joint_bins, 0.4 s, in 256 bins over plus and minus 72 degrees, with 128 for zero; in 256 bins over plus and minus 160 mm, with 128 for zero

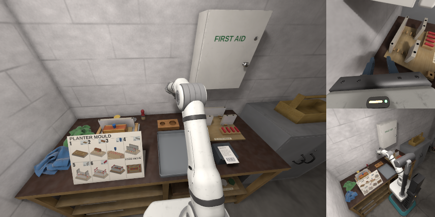R joints -2 41 75 -54 52 92, 785 -111 222, 38 -62 -69, -85 -52 0, 35. Torso joints 477. Base. Head -5 36. Camera 12 143 704, 81 -7 -59, -9 -100 0

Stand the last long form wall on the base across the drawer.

134 145 106 132 147 137 80 128 128 128 128 128 128
